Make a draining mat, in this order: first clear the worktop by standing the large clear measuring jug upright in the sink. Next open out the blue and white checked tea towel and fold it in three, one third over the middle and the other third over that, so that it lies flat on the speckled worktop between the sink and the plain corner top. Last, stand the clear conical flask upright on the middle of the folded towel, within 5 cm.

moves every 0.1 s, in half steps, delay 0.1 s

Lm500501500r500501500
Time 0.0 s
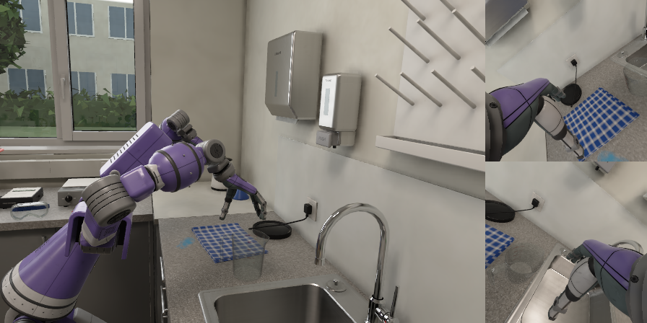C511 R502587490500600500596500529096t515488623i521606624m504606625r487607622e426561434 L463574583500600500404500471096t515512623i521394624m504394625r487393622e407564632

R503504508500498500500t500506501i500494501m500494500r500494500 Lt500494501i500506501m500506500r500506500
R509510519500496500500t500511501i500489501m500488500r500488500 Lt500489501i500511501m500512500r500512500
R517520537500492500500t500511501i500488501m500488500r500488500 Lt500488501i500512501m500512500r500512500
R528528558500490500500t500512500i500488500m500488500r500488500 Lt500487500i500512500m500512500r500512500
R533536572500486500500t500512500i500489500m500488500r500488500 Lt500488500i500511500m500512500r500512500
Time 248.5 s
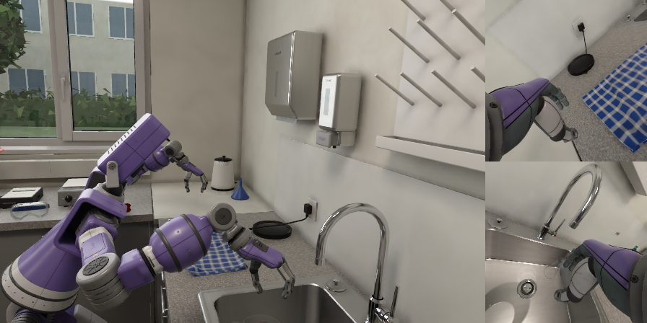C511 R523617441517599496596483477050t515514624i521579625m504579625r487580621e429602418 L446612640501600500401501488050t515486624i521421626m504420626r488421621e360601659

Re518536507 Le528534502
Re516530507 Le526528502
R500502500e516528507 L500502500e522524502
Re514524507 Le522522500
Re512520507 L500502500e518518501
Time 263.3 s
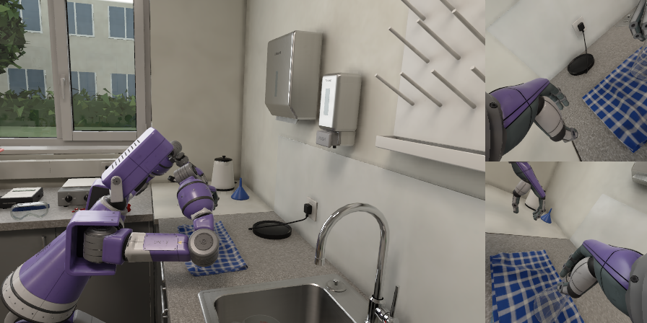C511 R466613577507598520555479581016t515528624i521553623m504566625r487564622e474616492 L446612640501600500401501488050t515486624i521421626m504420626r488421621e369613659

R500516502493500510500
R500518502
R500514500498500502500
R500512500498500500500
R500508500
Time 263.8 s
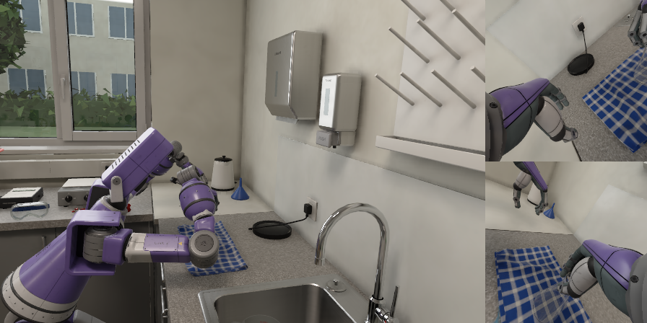C511 R465617577501599516556486582016t515528624i521553623m504566625r487564622e474618493 L446612640501600500401501488050t515486624i521421626m504420626r488421621e370613659

R500504500
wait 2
R500500500
Rt498506499m500497499r500497499
Rt499500500m500499500r500499500
Rt500499500i500501500m500501500r500501500
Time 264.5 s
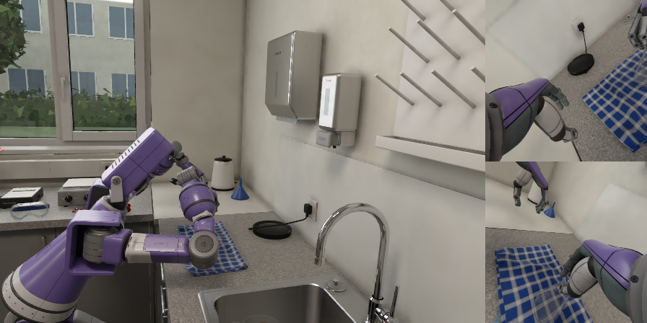C511 R465618577501599516555487582016t515528624i521553623m504566625r487564622e474618493 L446612640501600500401501488050t515486624i521421626m504420626r488421621e370613659

Rt500499500i500502500m500502500r500502500
Rt500499500i500503501m500503500r500503500
Rt500498500i500504501m500503500r500503500
Rt500492500i500515502m500508500r501508500
Rt500488500i500521502m500513500r501512500
Rt500486499i500523501m500515500r500514500
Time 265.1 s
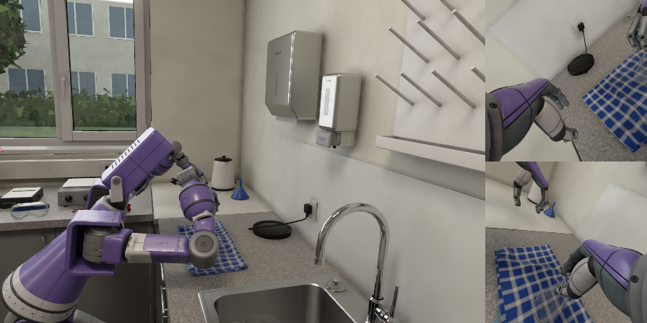C511 R465618577501599516556487582027t515523625i521560624m504571625r487569622e474618493 L446612640501600500401501488050t515486624i521421626m504420626r488421621e370613659

Ri500515500m500509500r500511500
Rt500495500i500508500m500503500
hold
hold
Ri500501500
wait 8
R500498500
R500492500e500486498
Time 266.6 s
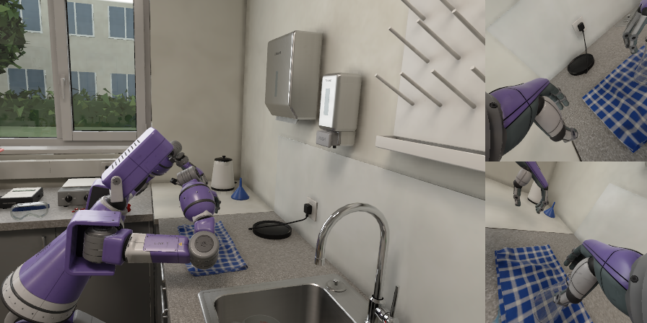C511 R465618577501599515555487582060t515509625i521584625m504584625r488585622e474618493 L446612640501600500401501488050t515486624i521421626m504420626r488421621e370613659

R500478500
R500462500
R500452500
R500446500
R507448488
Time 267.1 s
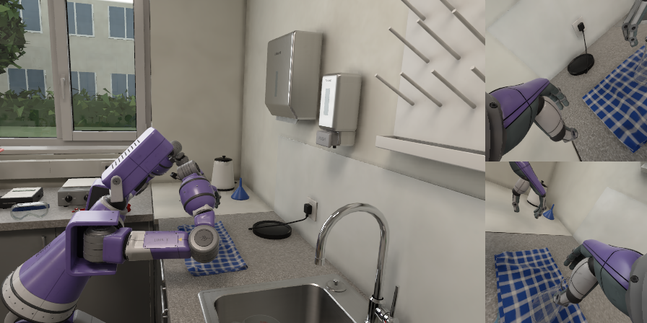C511 R465611577501599515555487582060t515509625i521584625m504584625r488585622e474613494 L446612640501600500401501488050t515486624i521421626m504420626r488421621e369613659

R514454471
R528462448
R537466428e499480430
R542470417e494478411
R544470415e491488421 Le504502500
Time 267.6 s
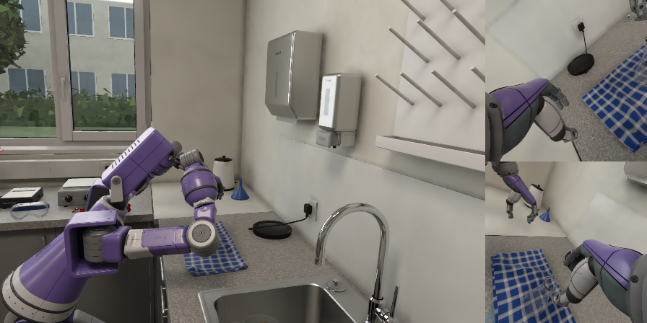C511 R470600568501599516555487582060t515509625i521584625m504584625r488585622e474606487 L446612640501600500401501488050t515486624i521421626m504420626r488421621e369613659

R544470415
R544472415
R539474425
R530480440
R519488461
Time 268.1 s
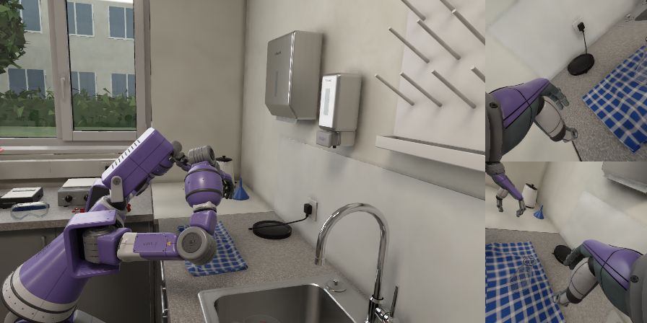C511 R481593546501599516555486582060t515509625i521584625m504584625r488585622e472605470 L446612640501600500401501488050t515486624i521421626m504420626r488421621e370613659

R509494485
hold
R500500502
hold
R500500500
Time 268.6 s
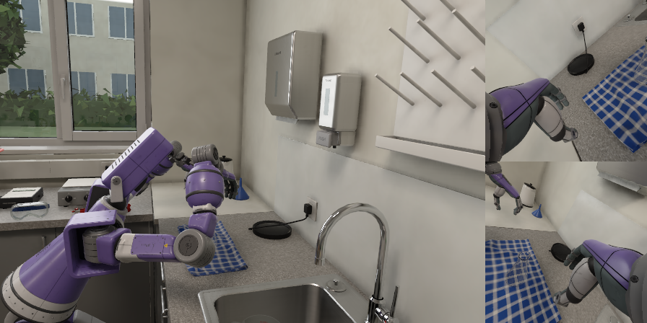C511 R484591541501599516555487582060t515509625i521584625m504584625r488585622e471605467 L446612640501600500401501488050t515486624i521421626m504420626r488421621e370613659

hold
hold
hold
hold
hold
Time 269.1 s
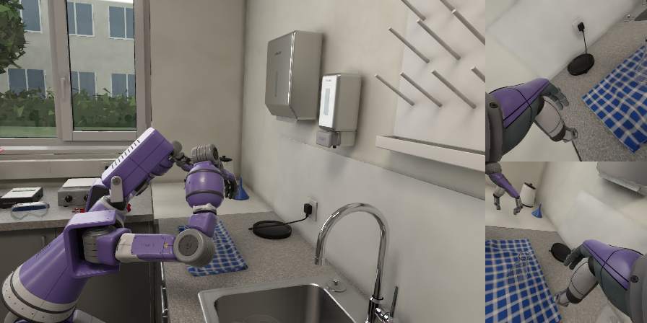C511 R484591541501599515555487582060t515509625i521584625m504584625r488585622e471605467 L446612640501600500401501488050t515486624i521421626m504420626r488421621e370613659

hold
hold
hold
hold
hold
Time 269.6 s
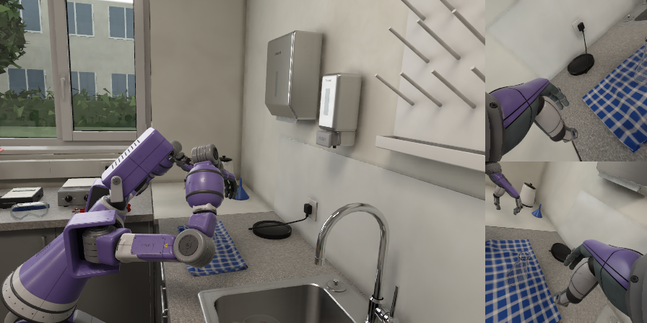C511 R484591541501599515555487582060t515509625i521584625m504584625r488585622e471605467 L446612640501600500401501488050t515486624i521421626m504420626r488421621e370613659

done
